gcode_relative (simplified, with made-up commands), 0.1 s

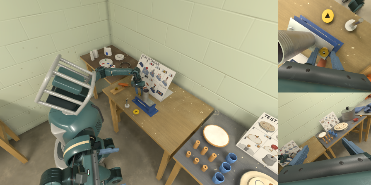R 177 -378 451, 96 -2 -29, -8 -98 -20, 110. L 516 282 106, 9 -22 -97, -64 74 -22, 40. Base. Camera 165 -586 1022, 27 67 -70, 94 -35 2

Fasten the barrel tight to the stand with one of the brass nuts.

T2 G91 G1 X0.0 Y0.0 Z0.0 A-0.9 B2.8 C11.4 S40.3
